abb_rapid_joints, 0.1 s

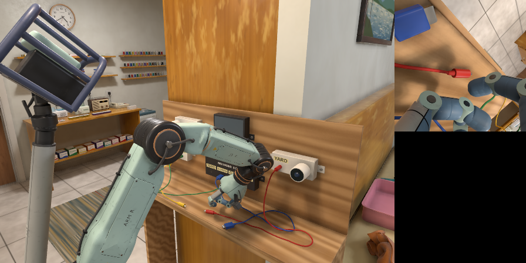R joints 16 13 90 34 85 -130, 456 11 884, -14 56 -82, -21 79 57, 23, tips 0 23 109, 16 9 132, -15 9 133. Torso joints 53. Base. Camera -190 -503 1393, 71 66 -27, 68 -74 -3
MoveAbsJ [15.9,13.3,90.0,33.5,84.5,-130.3], vmax, fine, tool0;
g_MoveTo 23.4;
Set_thumb [0.0,23.4,108.6];
Set_index [15.6,9.1,132.2];
Set_middle [-15.1,9.1,132.6];
Set_torso [53.3];
Set_base [0.0,0.0,0.0];

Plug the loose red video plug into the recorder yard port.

g_MoveTo 27.1;
Set_thumb [0.0,28.5,102.1];
Set_index [15.8,9.3,132.4];
Set_middle [-15.3,9.3,132.8];
Set_base [-0.1,0.0,0.0];
